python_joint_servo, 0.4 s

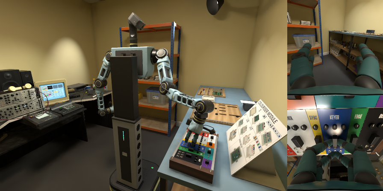R joints -34 15 124 59 11 -102 58, -274 -518 925, -2 25 -97, -100 6 3, 5, tips 19 -11 130, 19 11 130, -19 5 130, -19 -5 130. L joints -9 34 -79 38 48 96 89, 204 260 848, 83 -54 10, -55 -84 4, 112, tips 19 66 131, 19 -66 131, -19 -66 131, -19 66 131. Torso joints 881. Base. Camera -1008 -603 1401, 86 43 -28, 44 -90 -2
right.servo_j([-0.593, 0.257, 2.157, 1.033, 0.196, -1.772, 1.014])
right.gripper.move(0.005)
right.move_thumb(0.019, -0.011, 0.130)
right.move_index(0.019, 0.011, 0.130)
right.move_middle(-0.019, 0.005, 0.130)
right.move_ring(-0.019, -0.005, 0.130)
left.servo_j([-0.155, 0.598, -1.382, 0.656, 0.830, 1.675, 1.546])
left.gripper.move(0.112)
left.move_thumb(0.019, 0.066, 0.131)
left.move_index(0.019, -0.066, 0.131)
left.move_middle(-0.019, -0.066, 0.131)
left.move_ring(-0.019, 0.066, 0.131)
torso.move(0.881)
base.move(0.000, 0.000, 0.000)

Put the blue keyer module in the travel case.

right.servo_j([-0.592, 0.259, 2.155, 1.021, 0.196, -1.759, 1.013])
right.gripper.move(0.000)
right.move_thumb(0.019, -0.001, 0.126)
right.move_index(0.020, -0.006, 0.121)
right.move_middle(-0.019, -0.012, 0.121)
right.move_ring(-0.019, 0.011, 0.121)
left.servo_j([-0.155, 0.599, -1.382, 0.658, 0.830, 1.674, 1.545])
